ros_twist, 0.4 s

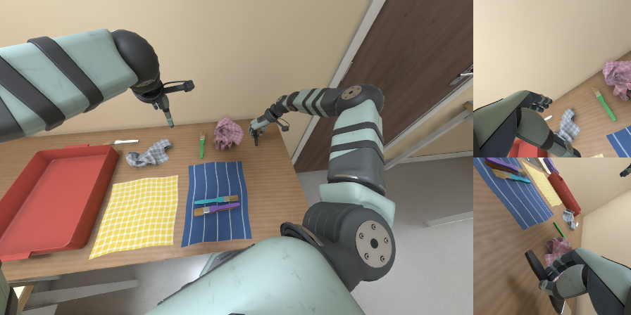R 544 -373 63, 8 -3 -100, 39 92 0, 11, tips 13 29 104, 17 53 105, 3 52 106, -11 48 102. L 561 -29 316, 0 0 -100, -100 0 0, 81, tips 13 10 103, 18 -89 104, 3 -89 105, -11 -90 102. Base. Head -28 55. Camera 119 -36 641, 50 -27 -82, -47 -88 0

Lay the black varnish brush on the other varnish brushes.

right_twist: {linear: {x: -0.103, y: 0.141, z: 0.029}, angular: {x: 0.01, y: 0.01, z: -0.65}}
right_gripper: {position: 0.000}
right_thumb: {thumb_x: 0.000, thumb_y: 0.000, thumb_z: 0.000}
right_index: {index_x: 0.000, index_y: 0.000, index_z: 0.000}
right_middle: {middle_x: 0.000, middle_y: 0.000, middle_z: 0.000}
right_ring: {ring_x: 0.000, ring_y: 0.000, ring_z: 0.000}
left_twist: {linear: {x: 0.000, y: 0.000, z: 0.000}, angular: {x: 0.00, y: 0.00, z: 0.00}}
left_gripper: {position: 0.081}
left_thumb: {thumb_x: 0.000, thumb_y: 0.000, thumb_z: 0.000}
left_index: {index_x: 0.000, index_y: 0.000, index_z: 0.000}
left_middle: {middle_x: 0.000, middle_y: 0.000, middle_z: 0.000}
left_ring: {ring_x: 0.000, ring_y: 0.000, ring_z: 0.000}
cmd_vel: {linear: {x: 0.000, y: 0.000}, angular: {z: 0.000}}
head: {pan: 0.00, tilt: 0.00}
